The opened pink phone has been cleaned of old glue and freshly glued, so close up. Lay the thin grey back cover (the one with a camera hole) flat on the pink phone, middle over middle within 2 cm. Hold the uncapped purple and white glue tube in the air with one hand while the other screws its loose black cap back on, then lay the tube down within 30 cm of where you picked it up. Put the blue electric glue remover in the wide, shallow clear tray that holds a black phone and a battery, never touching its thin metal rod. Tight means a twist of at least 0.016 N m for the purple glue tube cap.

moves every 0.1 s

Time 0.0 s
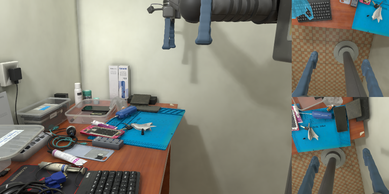C514 R526510517500600500528500596124e537474439 L536501400500600500527500596124e559441320

hold
R506501508504504497500 L501500495
R515502520511509492500 L502500488
R532500537522518485500 L504500472
R549494550533526478500 L506500455
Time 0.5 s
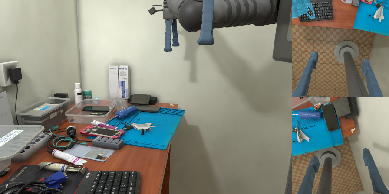C514 R532510524511599513538484591124e537481441 L537501395500600500528500596124e560441317

R564481552541533473500 L508500442
R573466545545536470500 L509500435
R575450529547537469500 L508500441
R574437511547537468500 L507500454
R568427489547537469500 L505500470
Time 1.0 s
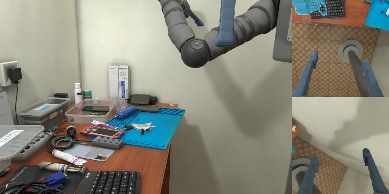C514 R560494538561563547552423537124e542510452 L540501373500600501527499596124e574442298

R561421468546538469500
R551419446544539470500
R539421428542539471500e514524509
R526428413540538474500e512517503
R515437402538537476500e510513499
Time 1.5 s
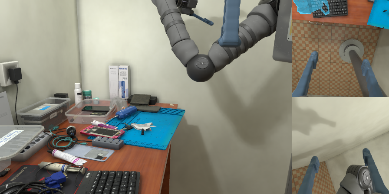C514 R578464514596508527517408464124e548524458 L540501371500600500527500596124e577442295

R505448394535536480500
R497460389533536484500
R491472386530535490500e503509515
R488484385528533496500e500508525
R487499386525531505500
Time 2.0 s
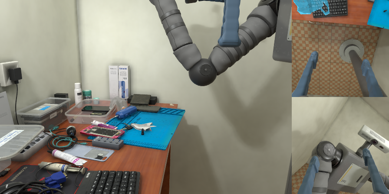C514 R577450470597489480478432430124e551528460 L540501371500600500527500596124e576442295

R487513387522528516500e484491551
R485529392519524530500e471471567
R479544400517518544500
R466557415514510556500
R449565432512501562500
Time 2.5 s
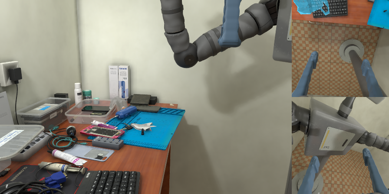C514 R569463429582542461491442419124e540515483 L540501371500600500527500596124e576442295

R432569454508491563500
R418571472505481561461
R412572489502469555500
R411574501501458547500e497429517
R413576510501449539500e500450507
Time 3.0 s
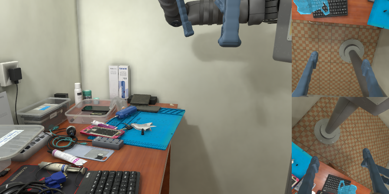C514 R539493419540591485557463427122e531475501 L540501371500600500527500596124e576442295

R416578516502443532500
R417578518503439526500
R417578518504437522500
R416577515505436519500
R415575511506435517500e495507477
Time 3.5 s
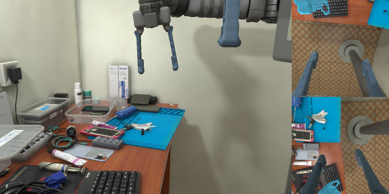C514 R506525426511599510599490496085e530466497 L540501371500600500527500596124e576442295

R414573505508434515500e495515472
R412572499509434515500
R412571492509434514500
R412569485509434514500
R421562480508440512500
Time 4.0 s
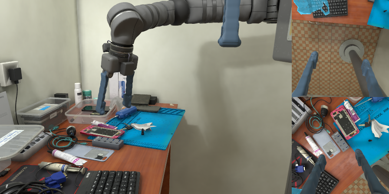C514 R472554424480597517566500575085e529474484 L540501371500600500527500596124e576442295

R435550478507450511500
R455533482504465508500
R475517488502480506500
hold
R496500496500496502500
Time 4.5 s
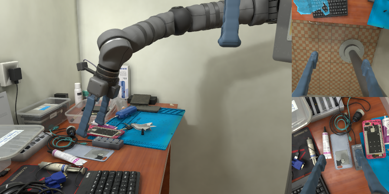C514 R458565419467594512533500594085e529483475 L540501371500600500527500596124e576442295

hold
hold
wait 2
R499501500500500500460
R495508502500500500460
R491518504500500500460
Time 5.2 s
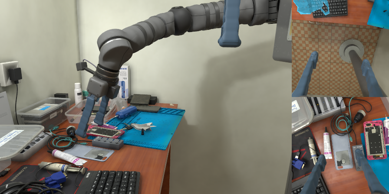C514 R457566419466593512532500595085e529483475 L540501371500600500527500596124e576442295

R486527506
R483533508
R484534508500501501468
R486532507
R490527504
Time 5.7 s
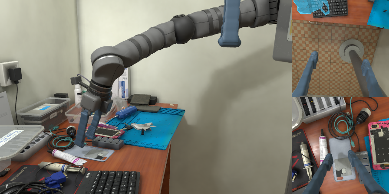C514 R451578422467594512533500594037e531491468 L540501371500600500527500596124e576442295

R494522502
R498517501
R500514500
R500509500
hold
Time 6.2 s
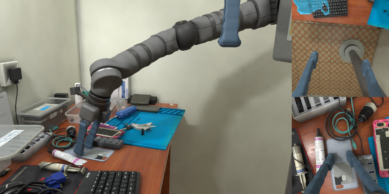C514 R450584422466593512533500594035e533496464 L540501371500600500527500596124e576442295

R500503500
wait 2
R502503500
R505503498
R512503496
R521504493
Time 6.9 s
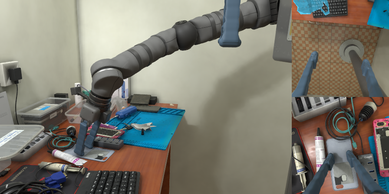C514 R451584422466593512533500594035e533496465 L540501371500600500527500596124e576442295

R531504490
R539504487
R545504485
R547504485
R548504485
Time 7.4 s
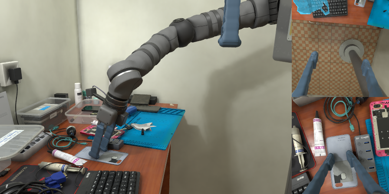C514 R465584417465593512533500594035e531493473 L541501371500600500527500596124e576442295

R549504484
R549504484
R549503485
R549503485
R548503484
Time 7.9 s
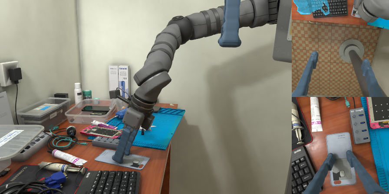C514 R483584410465593512533500594035e531491475 L540501371500600500527500596124e576442295

R548503484
R548503484
R545503485
R542503487
R534503489
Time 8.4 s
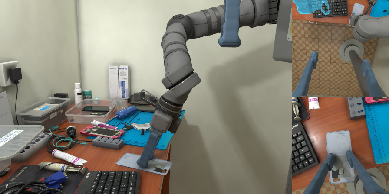C514 R501584404465593512533500594035e531490473 L540501371500600500527500596124e576442295

R525503492
R516503496
R509503498
hold
hold
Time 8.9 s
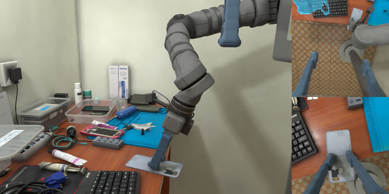C514 R507585402465593512533500594035e531490471 L540501371500600500527500596124e576442295

hold
hold
R500496500500500499540
R502493499499500497540e498489501
R511491494495502488540e497490506
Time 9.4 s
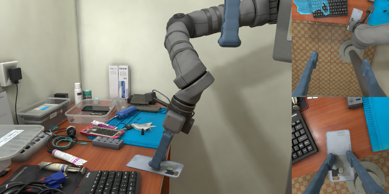C514 R508583402467594511533500594035e531490471 L540501371500600500527500596124e576442295

R521493489491504478540
R528497485489505473540
R529501484490505473540
R524506487493503481517
R517510492496502490500
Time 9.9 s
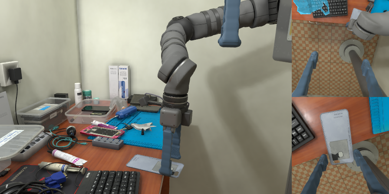C514 R518583396498600501538500592075e531492474 L540501371500600500527500596124e576442295

R510512496
R505512498499501499494
R502509499
R501505500500500500500
R500502500
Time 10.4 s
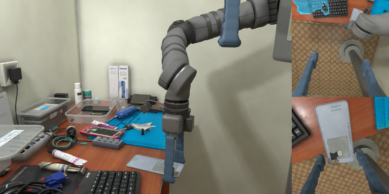C514 R520587396500600500539500592087e532495474 L540501371500600500527500596124e576442295

hold
hold
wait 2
R500495500500500500495
R500488501
R498477502
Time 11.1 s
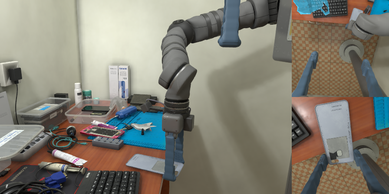C514 R520586396500600500539500592074e532494474 L540501371500600500527500596124e576442295

R495470506
R486470515
R478475525
R467484537
R461492545
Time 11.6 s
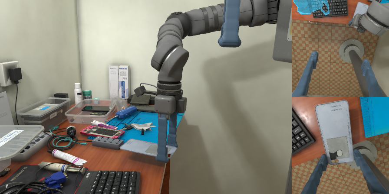C514 R514576402500600500539500592074e530487481 L540501371500600500527500596124e576442295

R456496550
R455499552
R454499553e504497532
R454499553
R454499553
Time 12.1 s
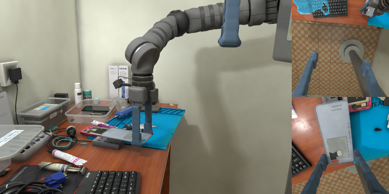C514 R496575423500600500539500592074e531484495 L540501371500600500527500596124e576442295

R455499552
R455500551
R458500549
R463503543
R470504535
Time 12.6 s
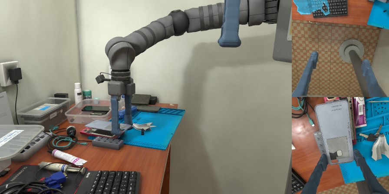C514 R478575443500600500539500592074e532483501 L540501371500600500527500596124e576442295

R479505524
R486504515
hold
R497502503
hold
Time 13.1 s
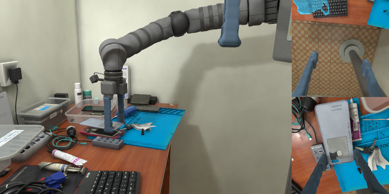C514 R473576449500600500539500592074e532484501 L540501371500600500527500596124e576442295

hold
hold
R501506502500499500500
R502512503500497500500
R502516504
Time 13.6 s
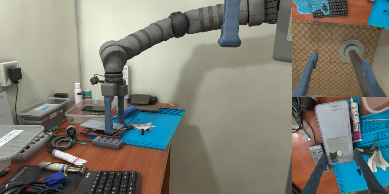C514 R473578450500600500537500593074e533485502 L540501371500600500527500596124e576442295

R501515503
R500511501
R499507498500501500500
R498505497500502500500
R498503496500503500510
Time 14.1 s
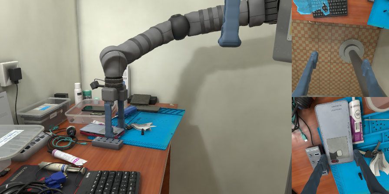C514 R473582450500600500538500593074e533488501 L540501371500600500527500596124e576442295

R499503498500502500506
R500503499
hold
hold
hold
R500495500 L497504505501497500500
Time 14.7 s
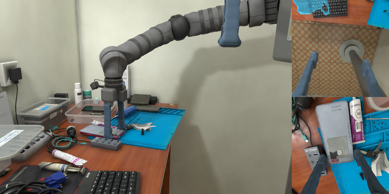C514 R472582449500600499539501592080e533488500 L540501371500600500527500596124e576442295

R500488501 L494510512501494500460
R499476502 L488519525503488501460
R497467505499500502500 L482528537504483502460
R487464514496498506500 L477535547505478502500
R477467525493496510490 L475540552506475502460
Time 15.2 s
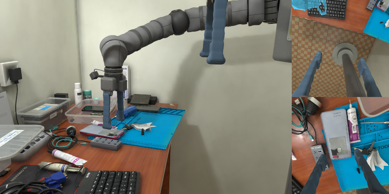C514 R471572452496600498538504592080e533483504 L534511383498600504508496600090e569447301

R467471536489494514500 L474542555506474503460
R464474541488493516500 L474542556507473503467
R466478538489493516500 L474542556507473503500
R473483531491495513500 L473542556507473503500
R483490519494497509500 L473543556507473503500e476540542
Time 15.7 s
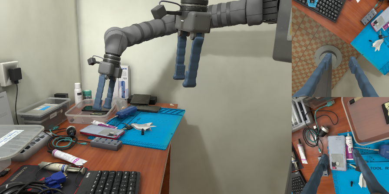C514 R458563466478596482527523593070e540481521 L524527405493599511471488595050e556461317

L473543556506473503500e479541544
R497498503499499502500 L473542555506473503500e482541546
L473542555506474503500
L473542555506476503500
L473542556506478503500
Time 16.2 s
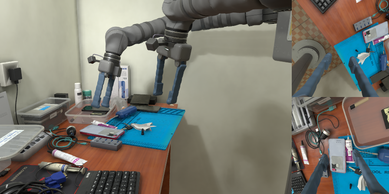C514 R457562467476595481526526593070e541481524 L513544427486598514440480578050e548476336

L473542555505480503500
L473542555505481503500
L474541553504483503500
L475538549504484503500e505532554
L480530538503487503500
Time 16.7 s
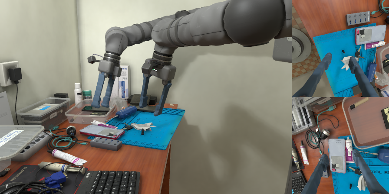C514 R457562467476595481526525593070e541481524 L503560448480597515424475560050e547489359

L485522527503491502500
L491512515501495502500
hold
L498502503500499501500
hold
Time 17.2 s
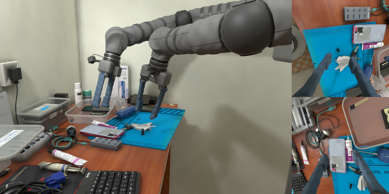C514 R457562467476595481526525593070e541481524 L500565453477596515420473554050e548493368

hold
hold
R492510501500501500460
R485519502500502500460
R479528502500503500460
R479530502500503500464 L500501500500500500478
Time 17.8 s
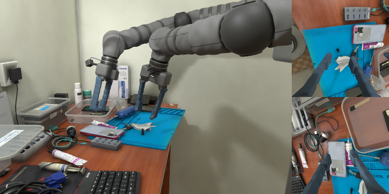C514 R453567468476595481527526593041e539484520 L500565453477596515420473554050e548493367

R484527503 L499506501
R491522503 L497514502
R497516504 L495522503
R501512506 L493527503
R503509509 L494527504
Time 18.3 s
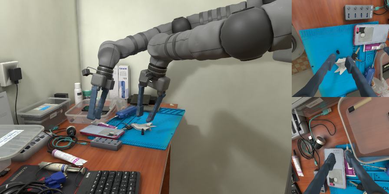C514 R449575469476595481529525592029e538489514 L499570454478596515420473554028e549496370

R504506511 L495524503
R504507510 L497521502
R503510508 L498518501
R502512505 L499516500
R501512503 L500515500
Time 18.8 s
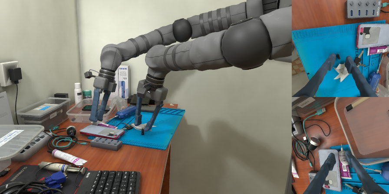C514 R450579472475595481529525592029e539491517 L497579455477596515420473554028e551501373

R500511501 L500514500
R500510501 L499512500
R500508500
hold
hold
